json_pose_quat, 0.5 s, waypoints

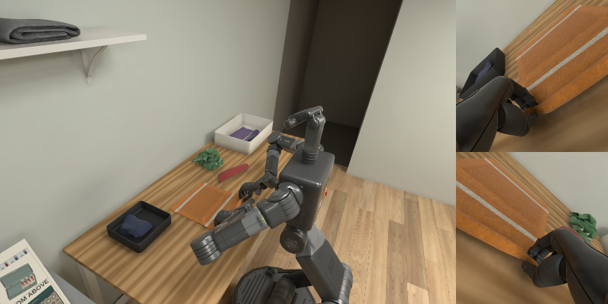R 325 -122 27, 14 0 -99, 99 1 14, 1, tips 23 44 121, 22 63 126, 4 58 125, -12 53 122, -28 55 109. L 322 129 27, 14 0 -99, -99 -1 -14, 2, tips 14 -43 122, 21 -61 126, 3 -59 126, -13 -51 122, -28 -53 109. Base. Camera -153 1007 1052, 41 -76 -50, -87 -50 5
{"right": {"position": [0.325, -0.122, 0.027], "rotation": [0.049, 0.700, 0.710, 0.050], "gripper": 0.001, "thumb": [0.023, 0.044, 0.121], "index": [0.022, 0.063, 0.126], "middle": [0.004, 0.058, 0.125], "ring": [-0.012, 0.053, 0.122], "little": [-0.028, 0.055, 0.109]}, "left": {"position": [0.322, 0.129, 0.027], "rotation": [0.050, -0.709, 0.701, -0.048], "gripper": 0.002, "thumb": [0.014, -0.043, 0.122], "index": [0.021, -0.061, 0.126], "middle": [0.003, -0.059, 0.126], "ring": [-0.013, -0.051, 0.122], "little": [-0.028, -0.053, 0.109]}, "base": [0.000, 0.000, 0.000]}

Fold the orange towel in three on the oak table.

{"right": {"position": [0.323, -0.123, 0.027], "rotation": [0.048, 0.703, 0.708, 0.045], "gripper": 0.000, "thumb": [0.016, 0.038, 0.124], "index": [0.022, 0.057, 0.125], "middle": [0.004, 0.059, 0.125], "ring": [-0.012, 0.060, 0.122], "little": [-0.028, 0.062, 0.109]}, "left": {"position": [0.319, 0.129, 0.027], "rotation": [0.045, -0.710, 0.701, -0.047], "gripper": 0.000, "thumb": [0.015, -0.038, 0.124], "index": [0.021, -0.058, 0.125], "middle": [0.004, -0.059, 0.125], "ring": [-0.013, -0.059, 0.122], "little": [-0.028, -0.061, 0.109]}}
